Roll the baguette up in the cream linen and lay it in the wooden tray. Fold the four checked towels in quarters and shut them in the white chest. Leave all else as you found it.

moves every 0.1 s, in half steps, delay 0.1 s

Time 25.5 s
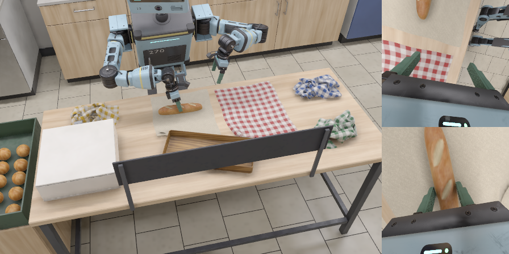C545 R472839628524596488517484403048e381787637 L522810660474596495481500598110e588778718

R500504500502500502507
R500500498500500500527
R500496498
R498492500
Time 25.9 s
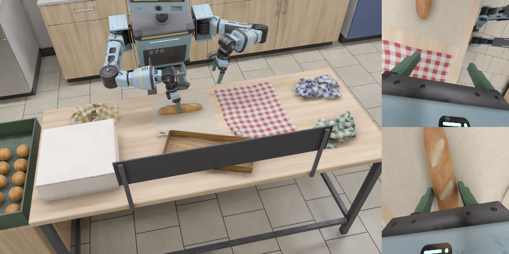C545 R473839628523597489517484403063e382787637 L522810660474596495481500598110e588778718

R494482502504500506500
R490470501507500512500
R488452499507500516500
R484440499507500516500
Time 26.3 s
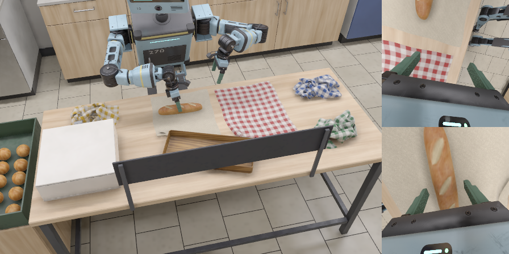C545 R471834628517598492518489402082e383784636 L522810660474596495481500598110e588778718

R482434499507500514500
R482438499509500515500
R484450499509500517500
R488464499507500514500
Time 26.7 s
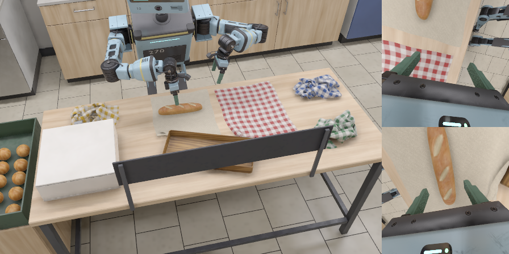C545 R467822628507600497519495402082e386776636 L522810660474596495481500598110e588778718

R494482500504500508500
hold
R500500500500500502500 L500500500
R500500500
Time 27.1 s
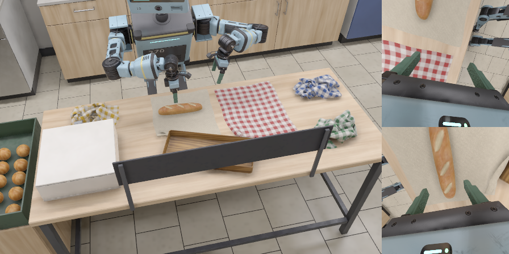C545 R466817628500600500519500402082e389773636 L522810660474596495481500598110e588778718

hold
R498502502500500500493 L498502500500500498487
R492502508e490494499 L492506502500500492500
R483504515500500500487 L482514503503500488480
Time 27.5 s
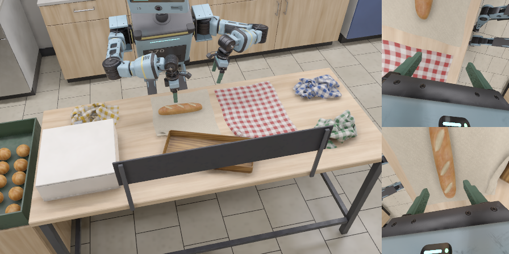C545 R466817628500600500519500402075e389773636 L522811660475597495481500598098e588778717

R469508526 L466526506503500486500
R458512536500500500493 L450536507503500486487
R447514545 L439544509503500486500
R445516549502500500492 L435548509503500486487
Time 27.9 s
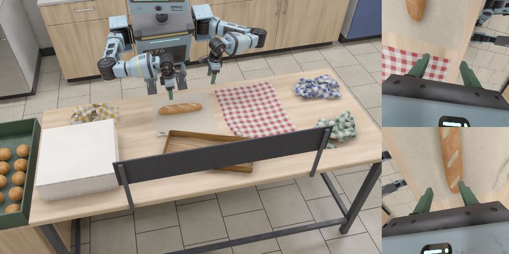C545 R458819634500600500519500402059e382773636 L513817661485599497481500598071e584779709

R445520551 L438550507503500486500
R447522547500500500493 L442550507503500488486
R456522542 L452548505503500488500
R466524534 L466540502503500488500
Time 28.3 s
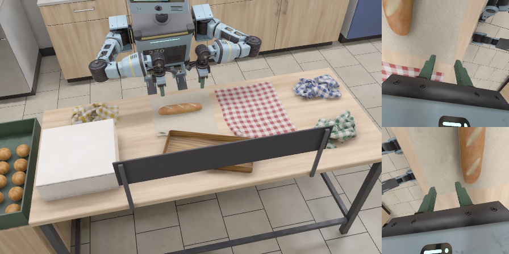C545 R448823644500600500519499402044e370776637 L501827663494600499481500598044e575784694

R476532529502500502500e478512505 L480536499502500492500
R483540521e486516505 L488532497
R487546517e488526505 L490528497
R489552515e488530505 L492526500
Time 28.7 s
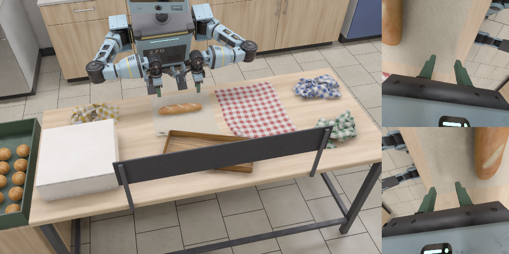C545 R441831650500600500519500402044e365780638 L495836663500600500481500598044e569788688

R491548512e490524503 L494524500
R494536508 L496518498
R498526504 L498516500
R500518500 L500514500
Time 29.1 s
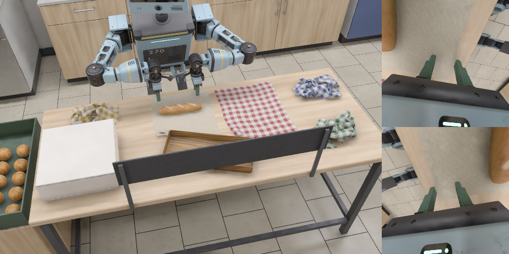C545 R440840653500600500519500402044e363785639 L494840663500600500481500598044e568791687

R500512498 L500512500
R500510500 L500510500
R500508500 L500508500
R500504500 L500506500
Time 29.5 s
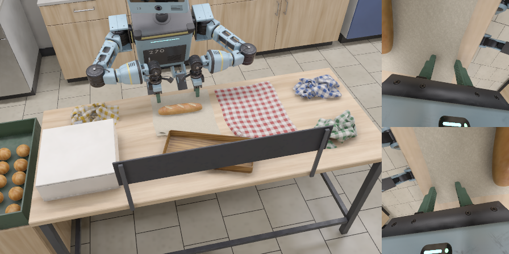C545 R440843653500600500519500402044e363787640 L494843663500600500481500598044e568792688

R500502500
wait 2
R500502498500500500492 L502504498500500500493
R500504496500500500490 L502504496500500500490
R500504494500500500490 L502504494500500498490
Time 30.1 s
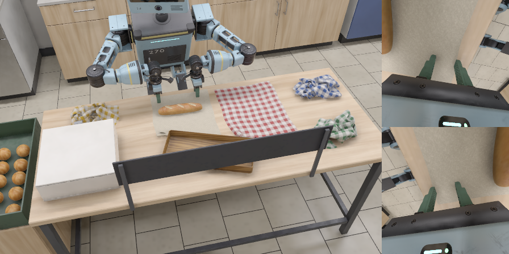C545 R440843653500600500519500402044e363787640 L494843663500600500481500598044e568792688

R500504494500500500490 L502504494500500498490
R500504492 L502504492
R502504492500500500494 L502504492500500500495
R503504490 L502504492
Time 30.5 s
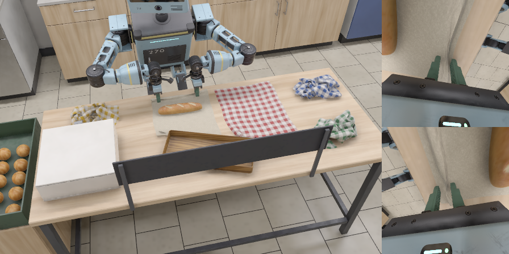C545 R440843652500600500520500402025e363787640 L494843662500600500481500598024e567792687

R500502492500500500494 L502504492500500500494
R500502492 L502504492
R501504490500500500494 L502504492500500500493
R503504490500500500494 L503504490500500500493
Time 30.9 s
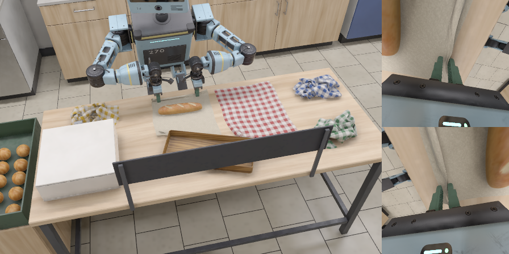C545 R440843651500600500520500402013e363787640 L494843660500600500481500598014e567792687

R501504490 L503506490500500498495
R501504490 L502504492
R500504492 L504504494
L504504494500500500500
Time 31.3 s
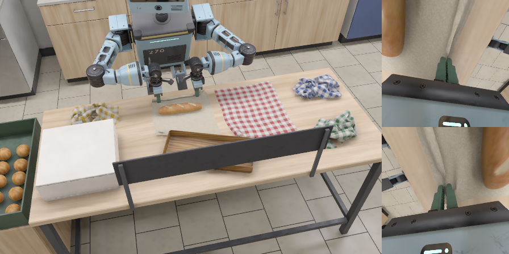C545 R441843649500600500520500402007e363787640 L494843659500600500481500598002e567792687

hold
hold
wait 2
R500496496502500500500 L502496500502500500500
R500486496504500500500 L502488498504500500500
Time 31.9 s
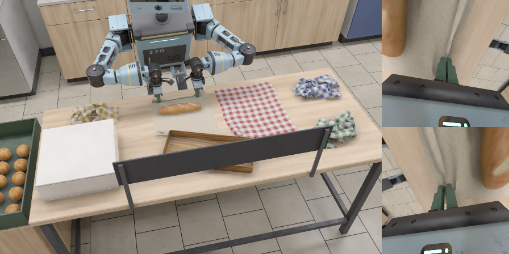C545 R441843648500600500520500402007e363787640 L495843658500600500481500598002e567792687

R500472494504500502500 L502474496504500500500
R500464494504500502500 L502464494504500500500
R502460492504500500495 L500460492504500500500
R503462490506500500500 L501462490506500500500
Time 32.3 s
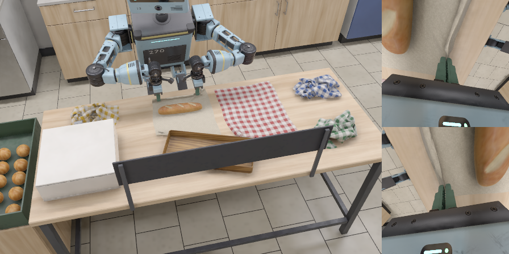C545 R441838647499600503520503402004e363785639 L495838657500600503481497598002e567790686

R503464486508500502500 L503464484508500502500
R505468482508500502500 L505470482510500503500
R505482486 L503482488
R500496496502500500500
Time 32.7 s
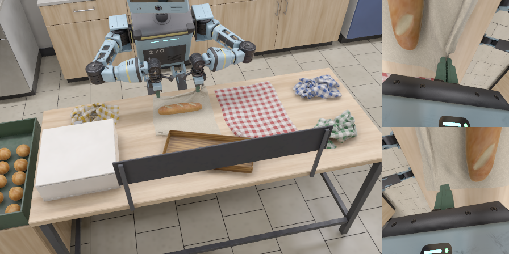C545 R442830644498600508520509402000e365781638 L496830654498600508481491598002e566786684

hold
R500500500
hold
R500500500500500500512 L500500500
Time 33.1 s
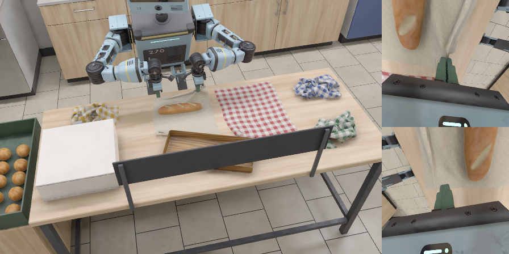C545 R442830644498600509520510402000e365781638 L496830654498600509481491598002e565786684

R500504504498500500500
R502510508496500500515
R501518516494500498500
R503524522494500498512
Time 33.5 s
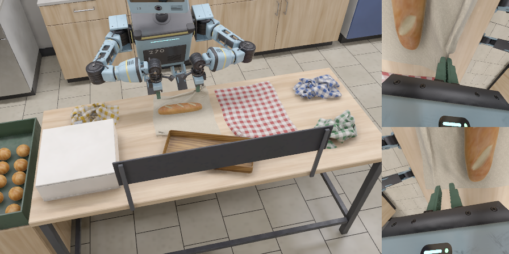C545 R442831644498600508520508402023e365781638 L496830654498600509481491598002e565786684

R503528524494500500500
R503530524494500500511
R503530520494502498500
R501526514494502498500
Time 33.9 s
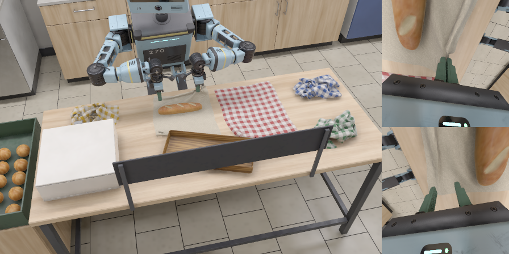C545 R442836649499600503520503402046e365784639 L496830654498600509481491598002e565786684

R500522508496500500500
R500518502
R500516500
R500514500
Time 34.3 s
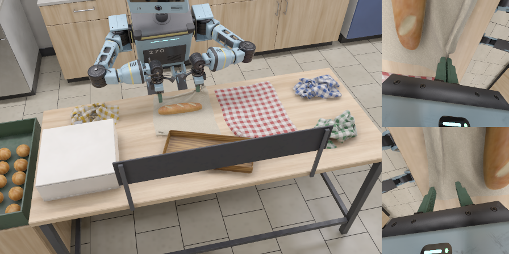C545 R443841651500600500519500402046e365787639 L496830654498600509481491598002e565786684

R500512500
R500508500
R500506500
hold
